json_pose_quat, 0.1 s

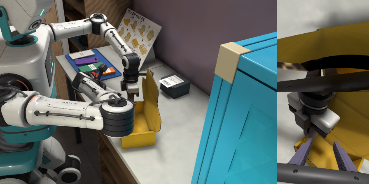R 423 15 126, 67 33 -67, 53 -84 12, 60. L 451 84 29, 0 -1 -100, 0 -100 1, 9. Base. Camera 285 -853 780, 17 81 -56, 98 -19 2
{"right": {"position": [0.423, 0.015, 0.126], "rotation": [0.059, -0.869, -0.279, -0.404], "gripper": 0.060}, "left": {"position": [0.451, 0.084, 0.029], "rotation": [0.003, 1.000, 0.001, -0.002], "gripper": 0.009}, "base": [0.000, 0.000, 0.000]}

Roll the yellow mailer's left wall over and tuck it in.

{"right": {"position": [0.429, -0.009, 0.140], "rotation": [0.039, -0.860, -0.381, -0.338]}, "left": {"position": [0.451, 0.085, 0.025], "rotation": [0.002, 1.000, 0.001, -0.002], "gripper": 0.000}}
